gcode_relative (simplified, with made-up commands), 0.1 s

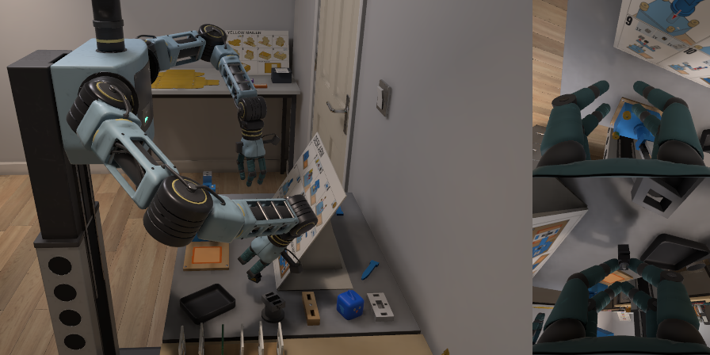R 367 -181 880, -43 36 -83, -65 -76 0, 8, tips 18 -9 130, 19 15 130, -19 5 129, -19 -5 129. L 383 200 930, 0 0 -100, 35 -94 0, 31, tips 18 24 131, 19 -24 131, -19 -24 131, -19 24 131. Base. Camera 325 -1142 1572, 7 90 -43, 100 -7 2

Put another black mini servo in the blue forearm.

T1 G91 G1 X-6.7 Y16.1 Z15.9 A-0.3 B-0.4 C-3.2 S0.0
T2 G91 G1 X0.0 Y0.0 Z0.0 A0.0 B0.0 C0.0 S30.9
